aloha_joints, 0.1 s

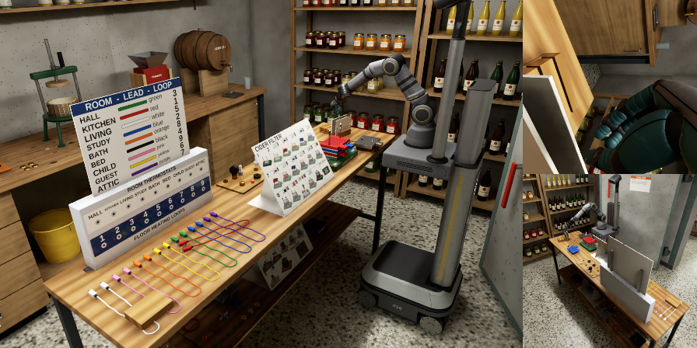R joints -5 31 -13 98 -65 30 49, 564 -162 136, -13 -57 -81, 98 -22 0, 11, tips 12 28 105, 18 51 105, 3 51 105. Torso joints 594. Base. Camera -371 1874 823, 54 -72 -44, -81 -58 -4
[-0.090, 0.542, -0.230, 1.714, -1.136, 0.528, 0.851, 0.13, 0.012, 0.028, 0.105, 0.018, 0.051, 0.105, 0.003, 0.051, 0.105, 0.594, 0.000, 0.000, 0.000]

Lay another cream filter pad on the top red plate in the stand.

[-0.104, 0.558, -0.244, 1.725, -1.162, 0.514, 0.892, 0.13, 0.012, 0.028, 0.105, 0.018, 0.051, 0.106, 0.003, 0.052, 0.105, 0.594, 0.000, 0.000, 0.000]
